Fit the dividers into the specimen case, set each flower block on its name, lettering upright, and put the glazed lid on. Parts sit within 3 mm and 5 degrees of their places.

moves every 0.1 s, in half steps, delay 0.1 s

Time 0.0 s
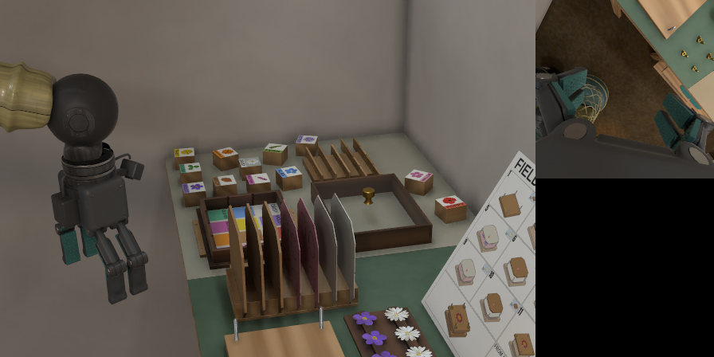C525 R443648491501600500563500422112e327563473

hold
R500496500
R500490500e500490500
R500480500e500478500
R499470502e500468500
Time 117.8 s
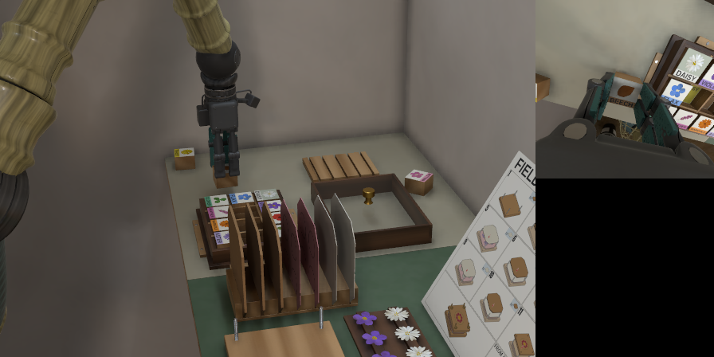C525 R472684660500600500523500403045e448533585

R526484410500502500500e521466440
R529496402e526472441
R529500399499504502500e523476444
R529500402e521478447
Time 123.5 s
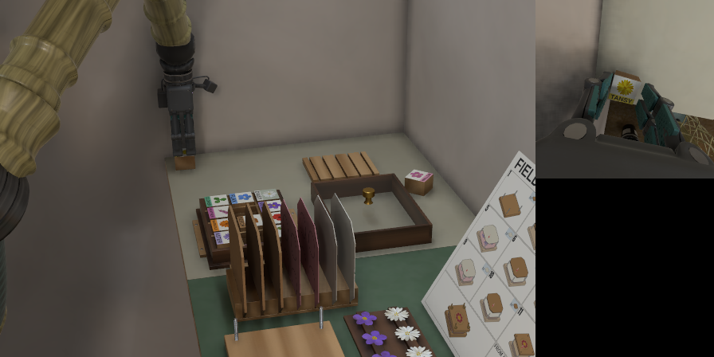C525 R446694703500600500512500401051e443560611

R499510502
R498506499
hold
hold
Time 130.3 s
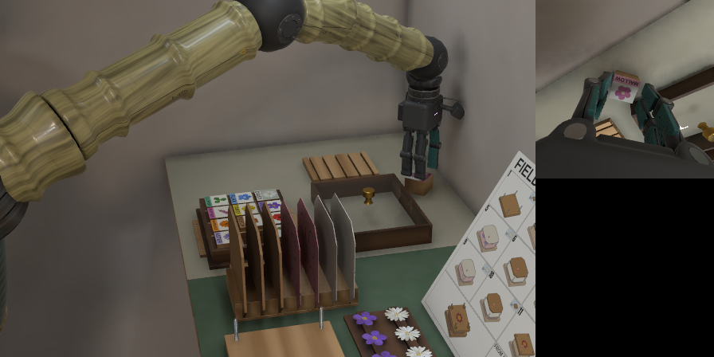C525 R574691664500600500445500417051e498589582

hold
hold
R497510503
R496518505
R497518503
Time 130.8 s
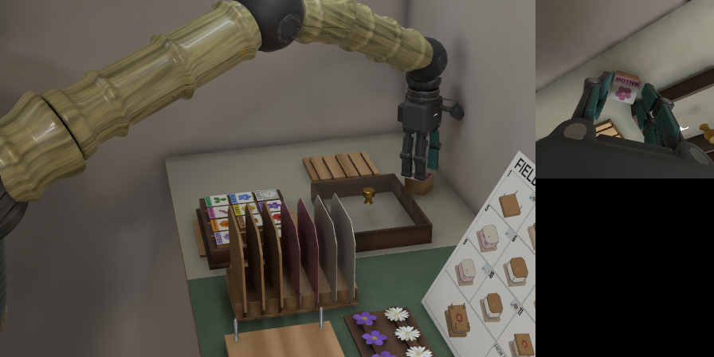C525 R573693664500600500445500417051e498590583

R500512500500502500487
R498506499
hold
hold
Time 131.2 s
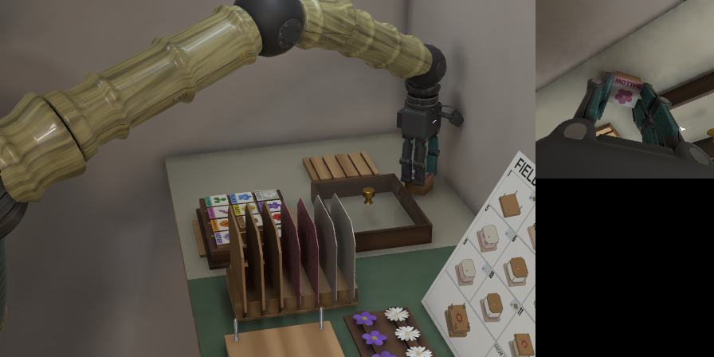C525 R573695664500600500444500417045e498591583

R500496500500500500490
R500482500500500500490
R498460499500498500500
R493438496500492500500
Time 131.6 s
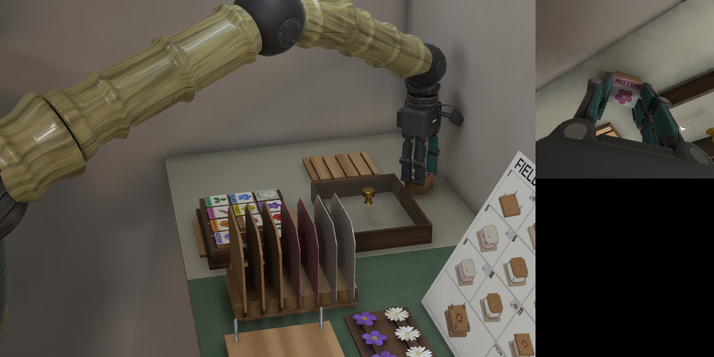C525 R573693664500600500444500417045e498588583

R486428491500484500500e496448476
R471434481500464500500e498434462
R457450470499444502500e497428453
R448470462499432502500e501432446
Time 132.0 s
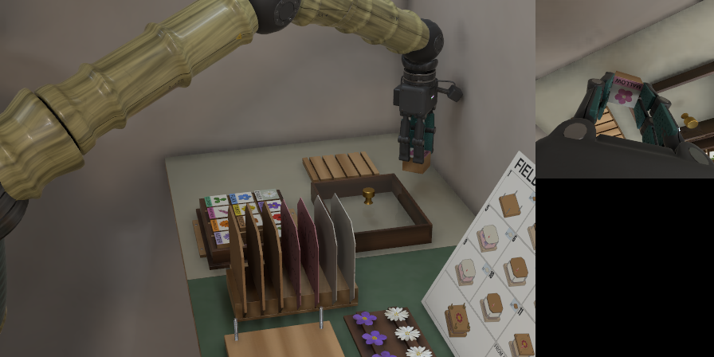C525 R569679661500600500462500407045e497574575

R441488461499426502500e504442441
R441498459499424502500
R441500459500424503500
R441500459500424503500
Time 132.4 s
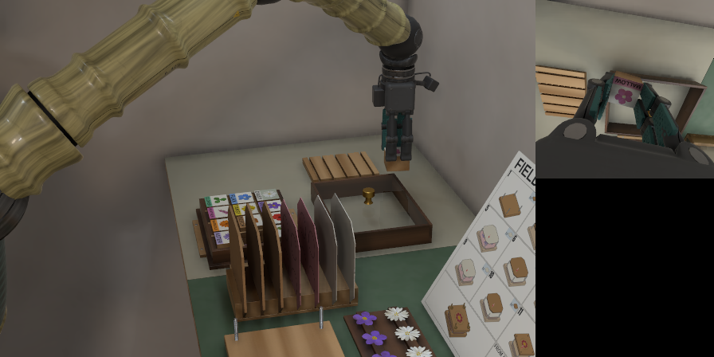C525 R557677652501600500517500402045e498562562

R441498459500424503500e514472436
R441498459499422502500e515478435
R441500459500424500500e513482438
R441500459500424500500e513484438
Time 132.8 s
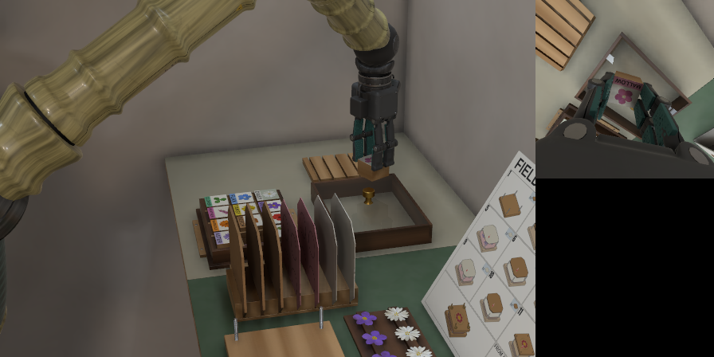C525 R544677643501600500569500428045e500557548

R441498459500424503500
R442498460500424503500
R441502459499424502500
R441500459499424502500e513500443
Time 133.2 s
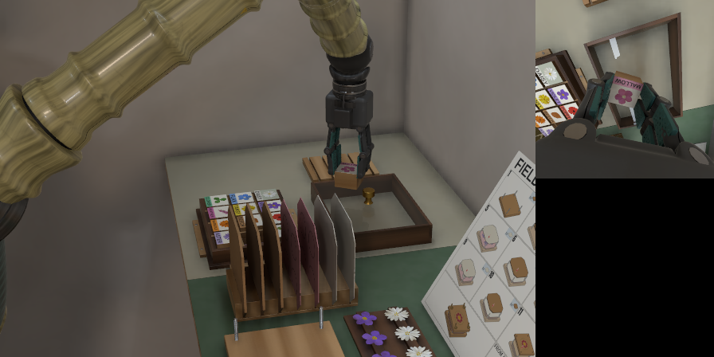C525 R531677634500600500597500478045e503554536

R441498459499424502500e516504440
R441498459499424502500e514506442
R442498460502422501500
R442500460500424503500
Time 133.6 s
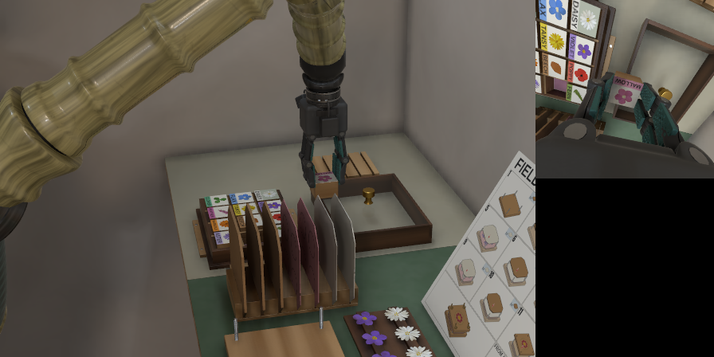C525 R519677625501600500594500535045e506555523

R441500459499424502500
R441500459500424500500e511512449
R441498459500424500500e512516448
R441500459499424502500e511516452
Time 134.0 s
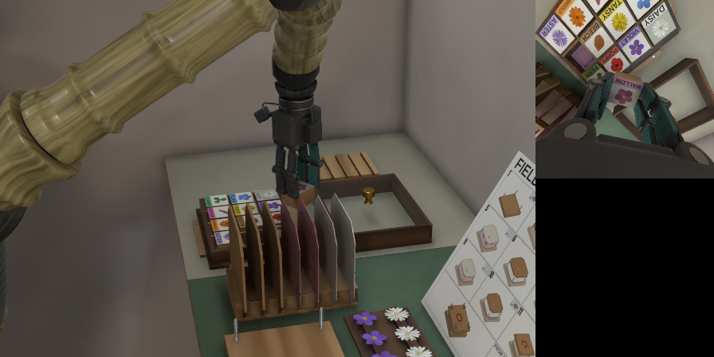C525 R506677615501600500559499581045e508557512

R441500459500424503500e509514455
R442502460499424502500e509516458
R447504464499430502500
R458520473499446502500
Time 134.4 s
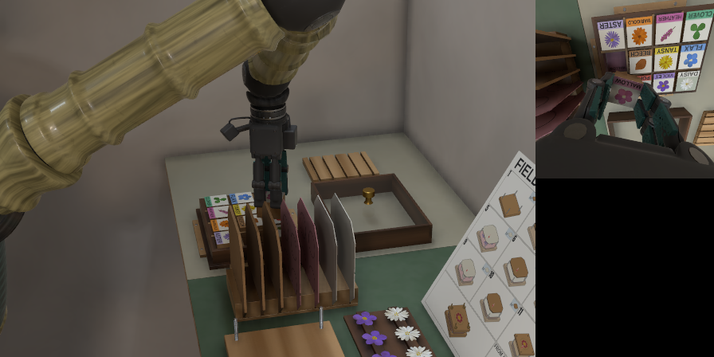C525 R493678606501600500505500600045e510560503

R471534481500464500500
R486534491500482500500
R494524495
R498512499500498500500
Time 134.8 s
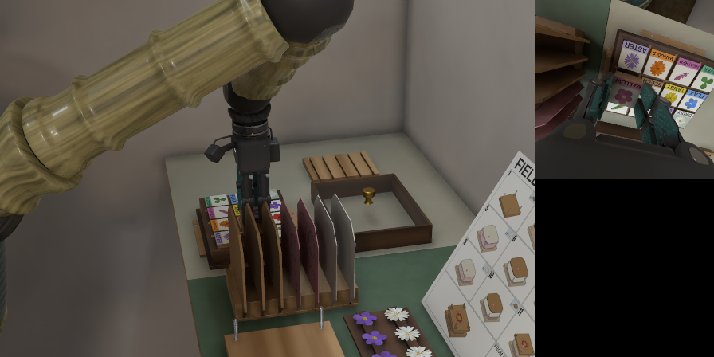C525 R488684603500600500482500598045e511562504

R499506502
hold
hold
hold
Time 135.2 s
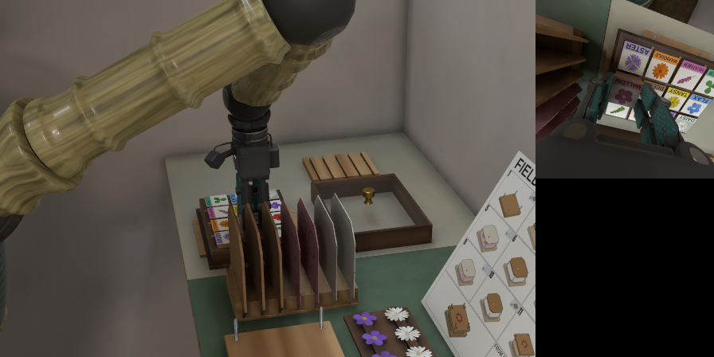C525 R488685603500600500481500598045e511563505

R500504500502500501500
R502512501
R502520501e509514505
R500524500e508514509
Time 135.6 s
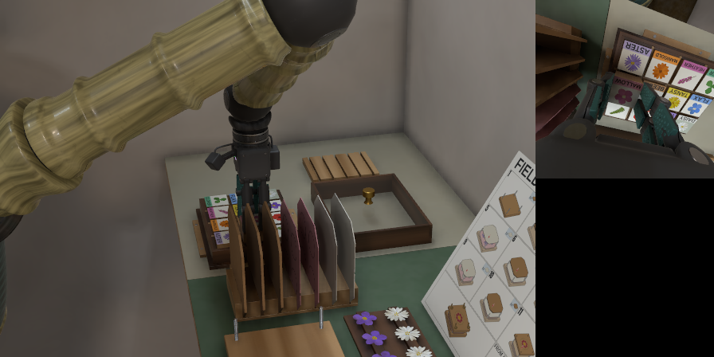C525 R489687603500600500481499598045e512564505

R498524499e505508509
R497520500500500500510e505508509
R499510502500500500506
hold
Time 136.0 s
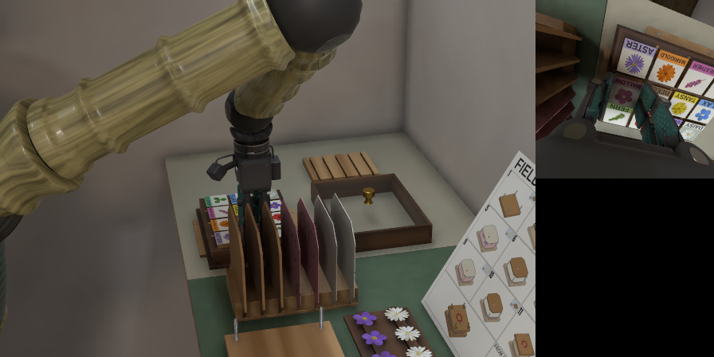C525 R488692603500600500481500598055e513566507

R500502500
R500500500
R502486501
R505468504
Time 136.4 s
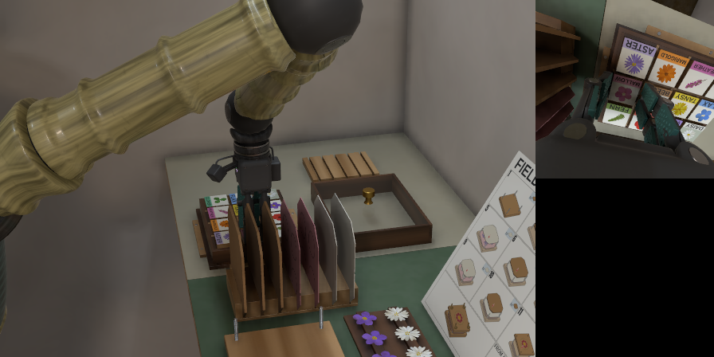C525 R489692603500600501481499598051e513566506

R521448512
R543442523500500500497e493490484
R567462535e501504498
R584484543498500499495e509514518
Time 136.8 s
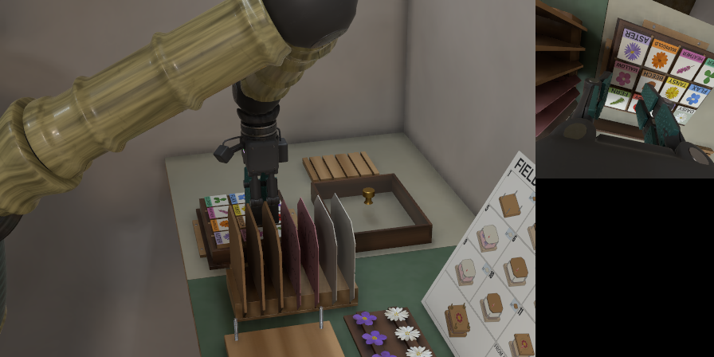C525 R495681607500600501481499598048e512564504

R591496550e511518530
R590500548e510520535
R591500547e511522537
R591500547501500498496e509522539
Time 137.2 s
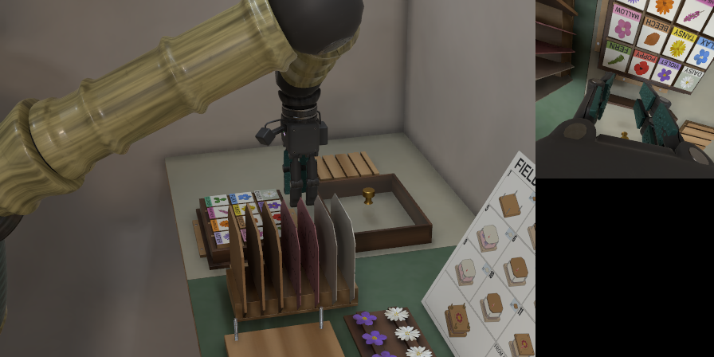C525 R515680617500600500481500598045e514568511

R593502548e510524542
R590502548e510526545
R579498542e507522545
R567500535e505520538
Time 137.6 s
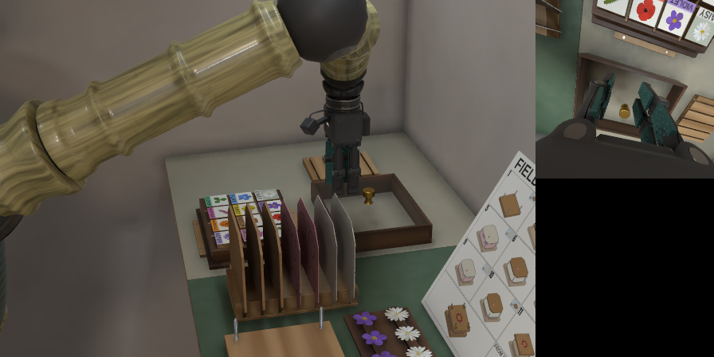C525 R535680627499600500481500598041e516574520

R546508526e504520529
R526516516500500497497
R511514506
R502508501
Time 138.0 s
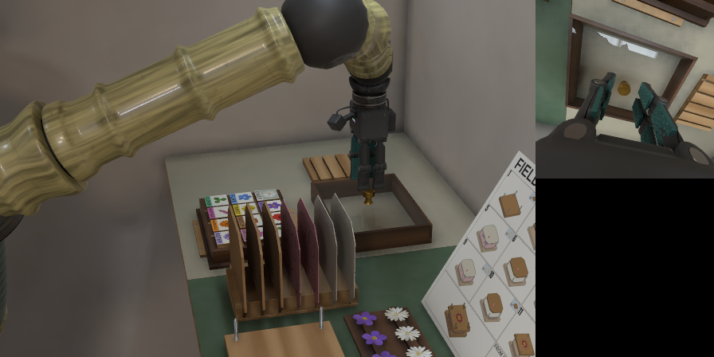C525 R544682632500600500481500598038e517577525

R497504500500500500500
hold
hold
hold
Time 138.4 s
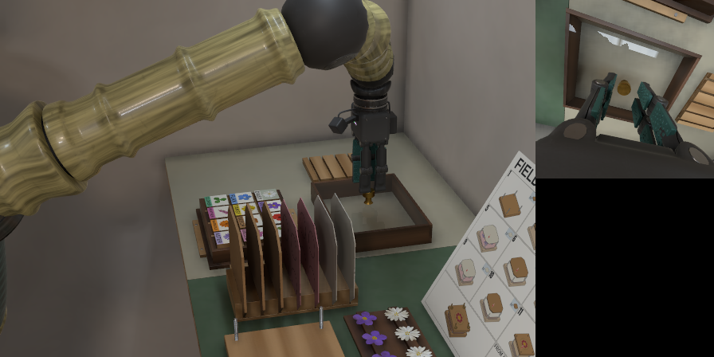C525 R544683632500600500481500598038e517577525

R498508499
R498518499
R498524499
R497524500
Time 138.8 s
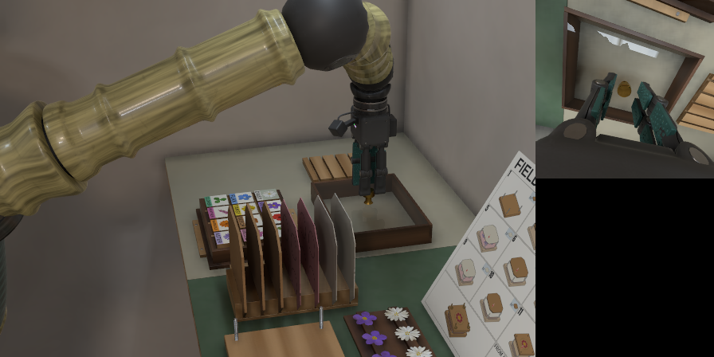C525 R544686632500600500481500598038e517579526

R497520500
R500512500
R500506500
hold
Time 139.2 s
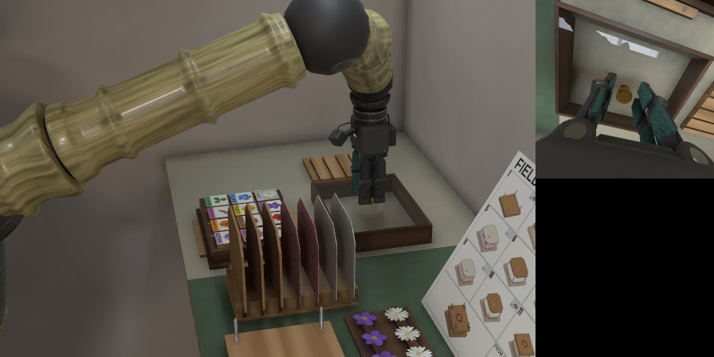C525 R544689632500600500481500598038e518580527

R497500500500500500475
hold
hold
hold
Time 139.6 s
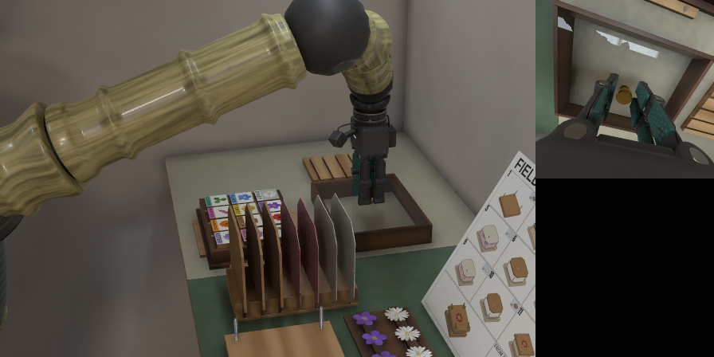C525 R544690632500600500481500598021e518580527

R500496500500500500490
R497480500500500500490
R493460499
R476440498e492472478
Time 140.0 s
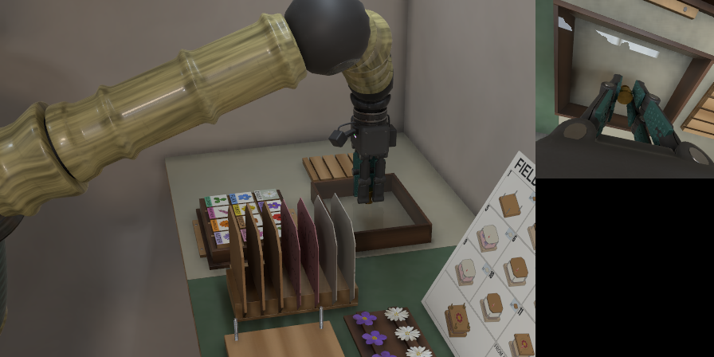C525 R543687632500600500481500598021e517578526

R455430494e490466471
R431446489
R408468486
R396486484
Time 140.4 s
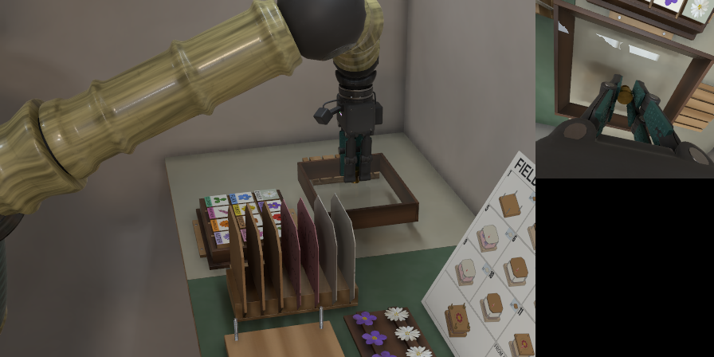C525 R532676630500600500481500598020e514570520

R392494483e487472487
R390498482e489476488
R390500482
R392498483
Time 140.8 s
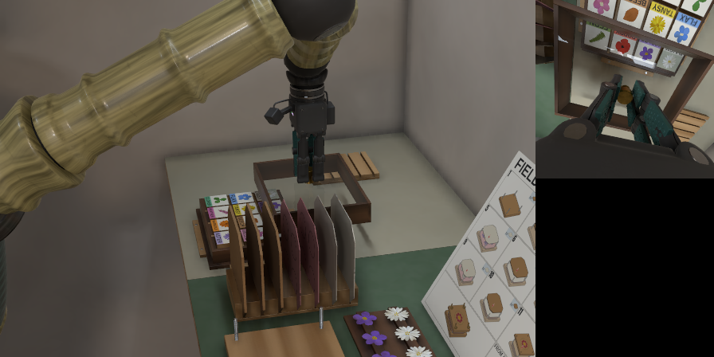C525 R509675626501600500481500598020e511563518

R398498483
R413500485e489482507
R434504489
R461512494
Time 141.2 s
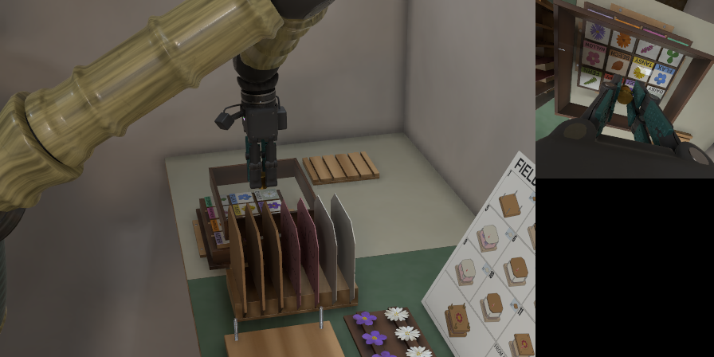C525 R488676622501600500481500598020e508558520

R481516497
R493512499
R497506500
hold
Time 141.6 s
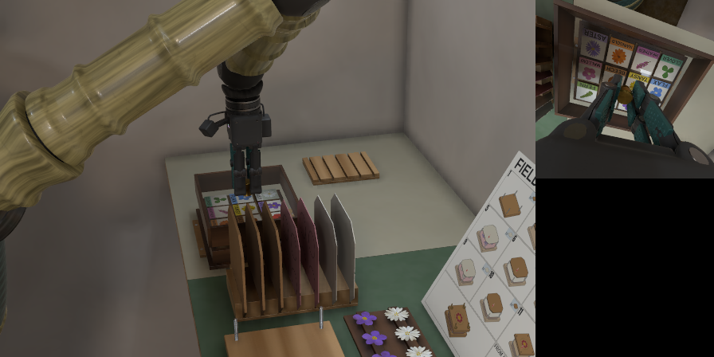C525 R485679622500600500481500598020e508558522

hold
hold
R500502500
R499508502
R499510502
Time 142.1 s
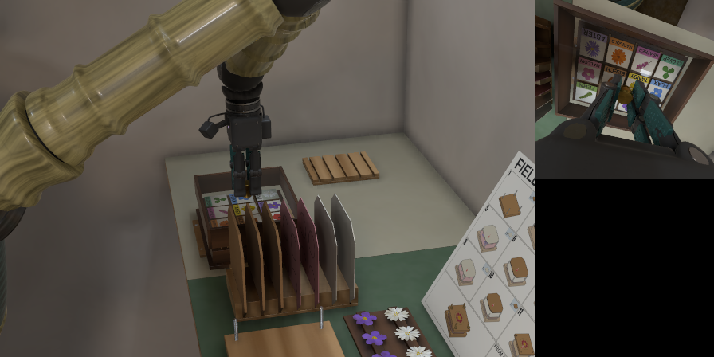C525 R485680622500600500481500598020e508559523

R499510502
R498512499
R498518499
R500522500
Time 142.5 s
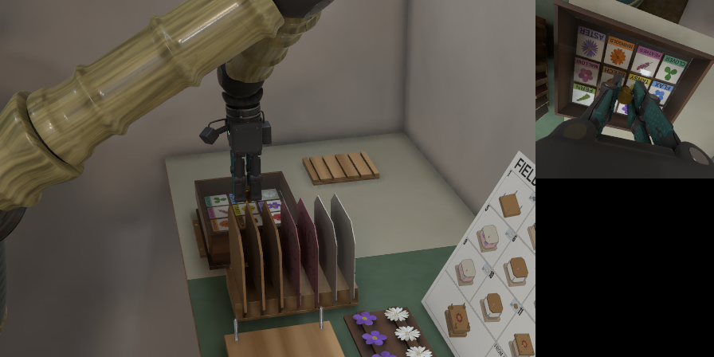C525 R485683622500600500481500598020e509560524

R499522502
R499518502e508514506
R498514499
hold
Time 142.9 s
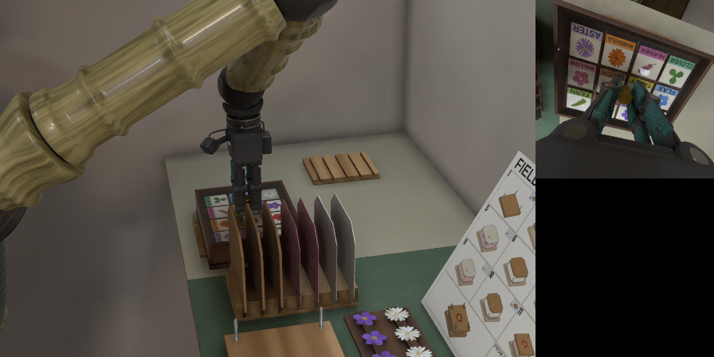C525 R484688622500600500481500598020e510562526

R500504500
hold
hold
R500506500500500500517
